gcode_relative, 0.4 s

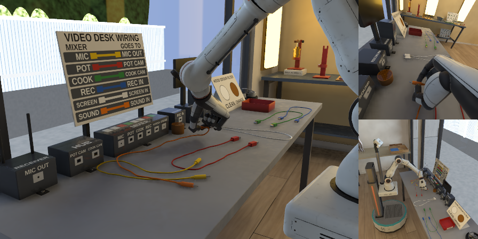R 653 -130 37, 40 -7 -92, -18 -98 -1, 0, tips 24 52 153, 26 79 156, 9 64 89, -14 61 79, -32 60 72. Base. Camera -47 769 372, 65 -72 -25, -74 -67 0

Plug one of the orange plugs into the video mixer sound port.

G91 G1 X-26.1 Y-24.5 Z-8.5 A0.0 B0.7 C-14.3 S0.0
M100 (thumb) 0.4 5.4 -2.3
M100 (index) 1.1 -5.0 -3.2
